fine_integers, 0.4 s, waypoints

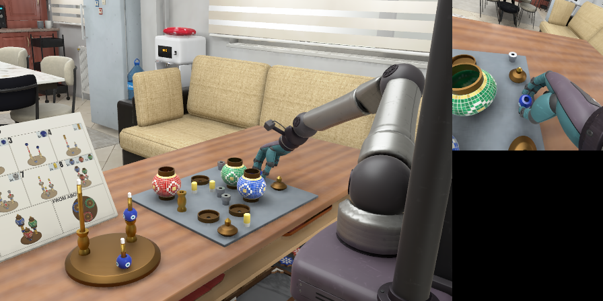R 593 -367 28, 17 32 -93, 88 -48 -1, 25, tips 15 26 124, 24 66 126, 6 67 125, -10 40 63, -21 39 57. Base. Camera -220 772 566, 61 -73 -31, -76 -65 2
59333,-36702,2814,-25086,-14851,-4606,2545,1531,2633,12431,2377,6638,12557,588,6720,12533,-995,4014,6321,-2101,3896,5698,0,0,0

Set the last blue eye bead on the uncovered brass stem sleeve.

59324,-35286,10865,-25016,-14947,-4615,1073,1633,3748,12174,2276,6029,12347,611,6026,12314,-990,4018,5837,-2092,3975,5330,-6,15,-1
